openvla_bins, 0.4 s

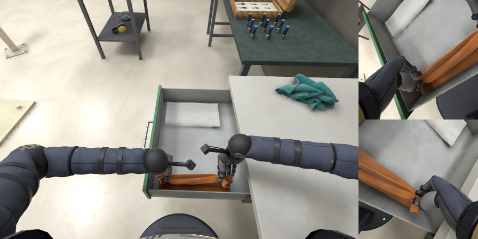R 169 228 672, -2 94 33, 4 -33 94, 0, tips 22 36 125, 21 53 127, 3 47 125, -13 47 121, -27 49 110. L -47 225 674, -2 84 55, -9 54 -84, 3, tips 13 -35 125, 22 -51 126, 8 -54 126, -13 -49 123, -28 -49 110. Base. Head 0 54. Camera 1408, 0 -59 -81

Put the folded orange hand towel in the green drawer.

128 128 136 128 128 128 0 128 128 128 128 128 128 128 128 128 128 128 128 128 128 128 128 127 136 126 128 128 0 128 128 128 128 128 128 128 128 128 128 128 128 128 128 128 128 128 128 128 128
